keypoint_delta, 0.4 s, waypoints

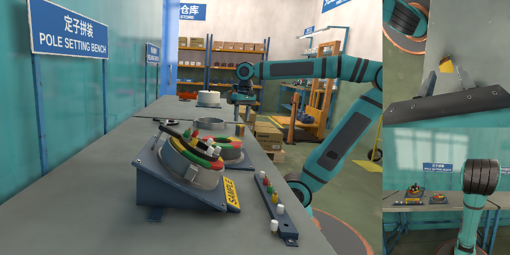R 257 233 1208, 0 100 0, -92 0 -39, 51. Base. Camera 321, 1 23 97, 100 -6 0

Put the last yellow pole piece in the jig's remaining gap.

R501535501499500499499499499 B500500500
